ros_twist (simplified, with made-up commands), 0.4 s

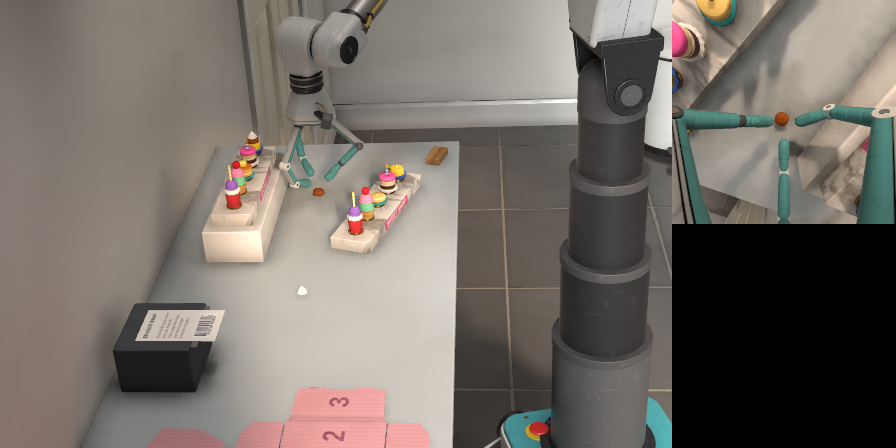R 413 -383 8, 0 0 -100, 97 -26 0, 33, tips 0 -23 168, 20 12 168, -20 11 168. Base. Camera 589 1445 964, -10 -87 -49, -99 15 -8

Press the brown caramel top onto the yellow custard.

twist: {linear: {x: -0.008, y: 0.001, z: -0.042}, angular: {x: -0.02, y: 0.01, z: 0.00}}
gripper: {position: 0.033}
thumb: {thumb_x: 0.000, thumb_y: 0.000, thumb_z: 0.000}
index: {index_x: 0.000, index_y: 0.000, index_z: 0.000}
middle: {middle_x: 0.000, middle_y: 0.000, middle_z: 0.000}
cmd_vel: {linear: {x: 0.000, y: 0.000}, angular: {z: 0.000}}
